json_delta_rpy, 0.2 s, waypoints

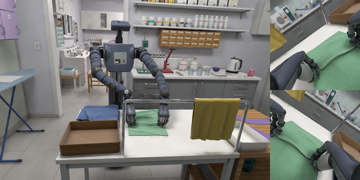R 704 -17 18, 6 13 -99, 99 -16 4, 0, tips 16 37 125, 22 52 126, 5 53 125, -13 48 122, -28 49 109. L 750 155 18, 0 -14 -99, -95 30 -4, 1, tips 15 -34 125, 21 -49 125, 5 -49 124, -13 -47 121, -27 -49 109. Base. Camera 1730 -333 614, -91 28 -31, 28 96 4

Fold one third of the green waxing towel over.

{"right": {"position": {"x": 0.1, "y": 0.0, "z": -1.2}, "rotation": {"roll": 0.0, "pitch": 0.3, "yaw": -0.1}, "thumb": {"thumb_x": 2.5, "thumb_y": 32.0, "thumb_z": -15.0}, "index": {"index_x": -2.7, "index_y": -19.3, "index_z": -8.7}, "middle": {"middle_x": 0.2, "middle_y": -8.8, "middle_z": -4.2}, "ring": {"ring_x": 0.2, "ring_y": 0.1, "ring_z": -0.3}, "little": {"little_x": 0.1, "little_y": 0.7, "little_z": 0.0}}, "left": {"position": {"x": 0.1, "y": 1.1, "z": -1.2}, "rotation": {"roll": 0.2, "pitch": 0.2, "yaw": -0.1}, "grip": 0.00, "thumb": {"thumb_x": 3.8, "thumb_y": -32.8, "thumb_z": -14.8}, "index": {"index_x": -2.1, "index_y": 18.9, "index_z": -9.3}, "middle": {"middle_x": -0.1, "middle_y": 6.8, "middle_z": -3.6}, "ring": {"ring_x": 0.1, "ring_y": -0.4, "ring_z": -0.3}, "little": {"little_x": -0.4, "little_y": -0.7, "little_z": 0.0}}, "base": {"forward": -0.1, "left": 0.0, "turn_left": 0.0}}
